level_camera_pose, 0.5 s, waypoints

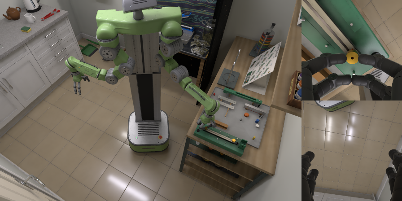R -608 1198 1105, 0 100 0, -29 0 -96, 126, tips 18 -74 147, 18 74 147, -18 74 147, -18 -74 147. L 348 1261 740, 0 100 0, -94 0 -34, 17, tips 18 17 130, 18 -16 130, -18 -8 125, -18 7 125. Base. Camera 1341, -3 79 62, 100 4 0
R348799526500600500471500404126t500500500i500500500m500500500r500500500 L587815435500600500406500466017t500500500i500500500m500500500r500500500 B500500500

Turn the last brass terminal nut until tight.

L591815434499600500426500567002t500495499i500507497m500499502r500500502
